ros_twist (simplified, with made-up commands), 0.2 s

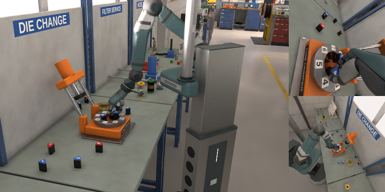R 213 422 105, 26 -5 -97, 0 100 -5, 14, tips 15 26 124, 15 66 125, 6 45 63. Base. Camera -1109 1047 754, 80 -49 -35, -51 -86 3

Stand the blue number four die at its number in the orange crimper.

twist: {linear: {x: 0.002, y: -0.001, z: -0.004}, angular: {x: 0.00, y: 0.00, z: 0.00}}
gripper: {position: 0.000}
thumb: {thumb_x: -0.004, thumb_y: -0.023, thumb_z: 0.008}
index: {index_x: -0.004, index_y: 0.021, index_z: 0.009}
middle: {middle_x: 0.000, middle_y: 0.000, middle_z: 0.000}
cmd_vel: {linear: {x: 0.000, y: 0.000}, angular: {z: 0.00}}
